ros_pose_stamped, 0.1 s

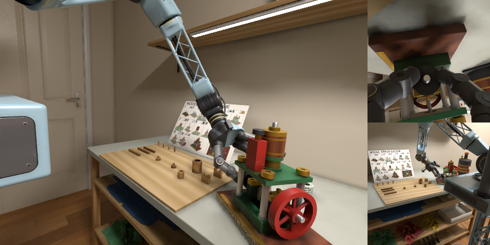R 631 -144 881, -26 -67 -69, 81 -54 22, 24, tips 0 -25 176, 30 124 157, 0 22 178, -30 124 157. Camera 132 -349 1096, 73 66 -15, 68 -74 5
pose: {position: {x: 0.6310, y: -0.1445, z: 0.8805}, orientation: {x: 0.830, y: 0.395, z: -0.287, w: 0.269}}
gripper: {position: 0.0238}
thumb: {thumb_x: 0.0000, thumb_y: -0.0250, thumb_z: 0.1761}
index: {index_x: 0.0303, index_y: 0.1243, index_z: 0.1571}
middle: {middle_x: 0.0000, middle_y: 0.0221, middle_z: 0.1780}
ring: {ring_x: -0.0303, ring_y: 0.1242, ring_z: 0.1570}

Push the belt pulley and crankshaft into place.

pose: {position: {x: 0.6409, y: -0.1311, z: 0.8802}, orientation: {x: 0.841, y: 0.386, z: -0.278, w: 0.258}}
gripper: {position: 0.0425}
thumb: {thumb_x: 0.0000, thumb_y: -0.0350, thumb_z: 0.1761}
index: {index_x: 0.0303, index_y: 0.1245, index_z: 0.1568}
middle: {middle_x: 0.0000, middle_y: 0.0331, middle_z: 0.1780}
ring: {ring_x: -0.0303, ring_y: 0.1241, ring_z: 0.1570}
